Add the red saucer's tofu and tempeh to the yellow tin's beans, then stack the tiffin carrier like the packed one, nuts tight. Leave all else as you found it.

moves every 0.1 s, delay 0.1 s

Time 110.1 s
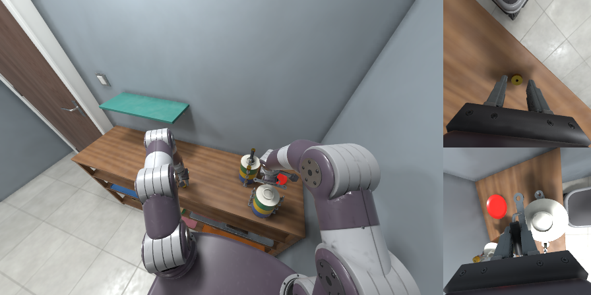C546 R558659348530593522471531410020e546553288 L437709372500600500402500481042e444588343

hold
hold
R498500489
R497501480501500499500
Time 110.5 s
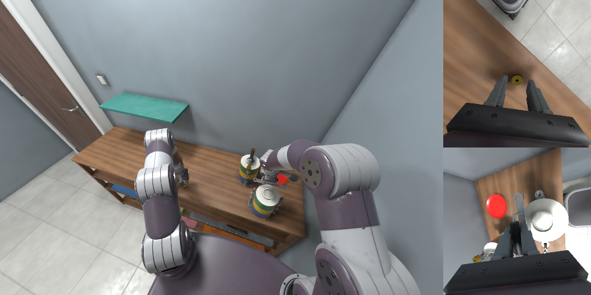C546 R558659347529593523470531410020e545553288 L437709372500600500402500481042e444588343

R496501475502500499500
R497501476
R498504485
R500508494500500500500
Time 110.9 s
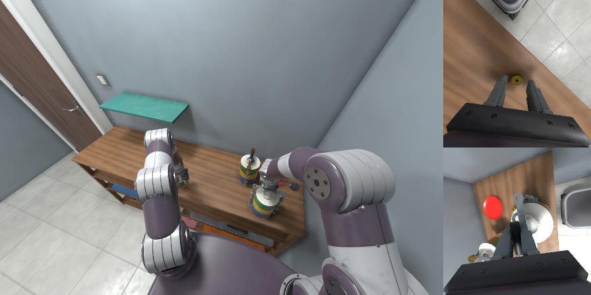C546 R556660339530592524471533410020e545551282 L437709373500600500402500481042e444588343

R500510498
R500509499
R500507498
R501507498
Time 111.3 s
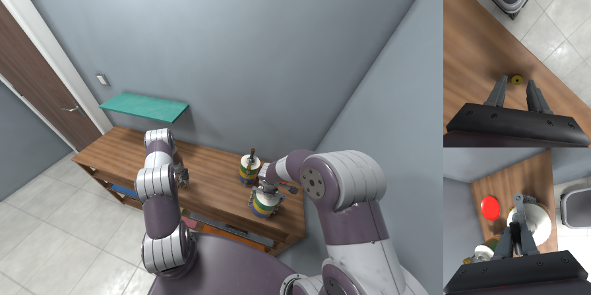C546 R556664338530592524471533410020e544553283 L437709372500600500402500481042e444588343

hold
hold
hold
R501500499500500500513 L500506499
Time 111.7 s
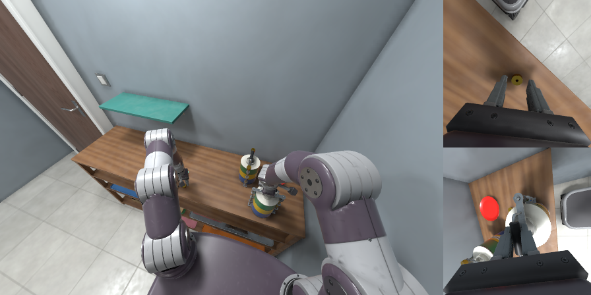C546 R556665338530592524471533410020e544555284 L437709372500600500402500481042e444588343

R500498498 L500513500
R499485494 L500515499
R499470491500499500503 L500512499500500500460
R509462494498497502500 L500506498501500500460
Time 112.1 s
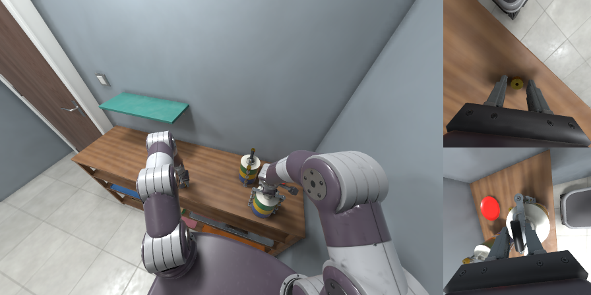C546 R556661337530592524471533410037e544553282 L437714372500600499402500481042e444592344

R520462501495494505500 L501502498501500500460
R530476514492491509500
R534494524490489512503
R531515530490487513500 L501499500500500500472
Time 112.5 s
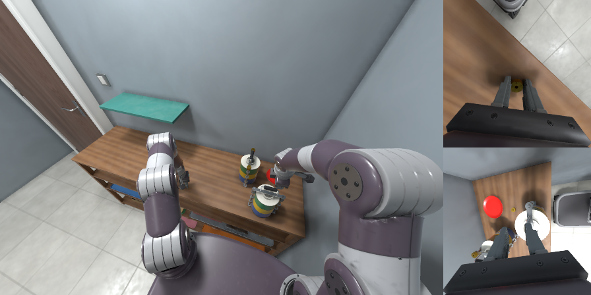C545 R564649340519596519477524406040e550545278 L437716373500600500402500481024e444594346

R524530531490487513500 L500499500
R517541527492488512500
R511547523493489510503
R507551520495490507500
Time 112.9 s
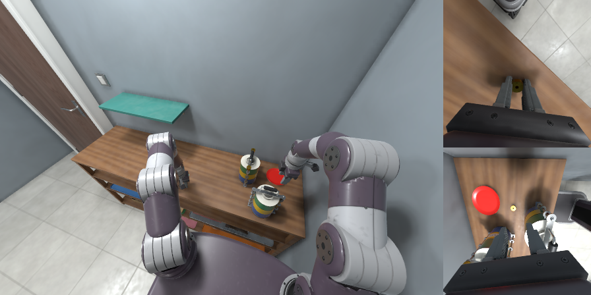C546 R573663352498600507491507401043e561556295 L436715372500600500402500481024e443594344

R504553517496490505500
R502555513498490503500
R500556509499491500500
R499557505500491497500
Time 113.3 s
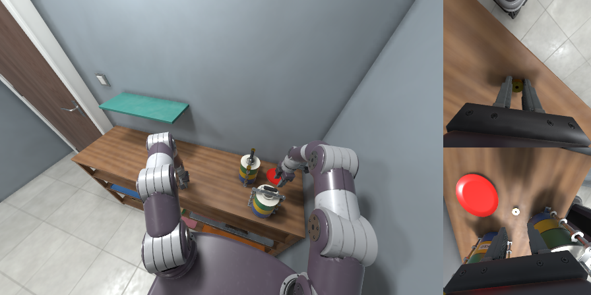C546 R574685359491600500505500400042e567576309 L436715372500600500402500481024e443594344

R498555501501491494500
R497546497502492493500
R497534495502493494500
R499519495
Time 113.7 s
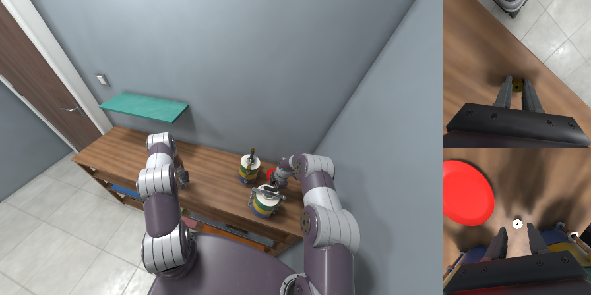C546 R574706359498600499516500401042e566593316 L436715372500600500402500481024e443594344

hold
R500500499501500499500
hold
hold
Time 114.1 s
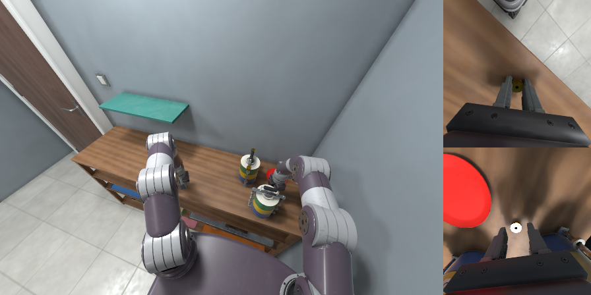C546 R573709359500600500518500402042e565596317 L436716372500600500402500481024e443594345

R500507500 L501491499
R500514500 L501485499
R500516500 L501487499
R500513499
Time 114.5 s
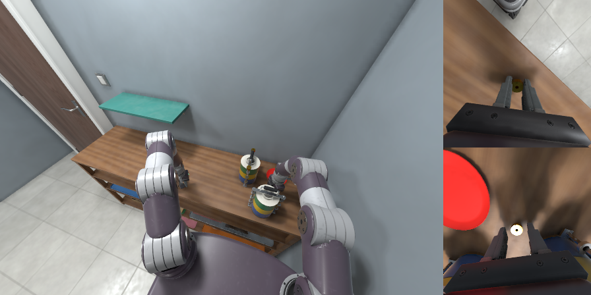C546 R573713359500600500519500402042e565599318 L437712372500600500402500481024e443591344

R500507500 L500498499
R501502499
R501499499
R501499498500500500460
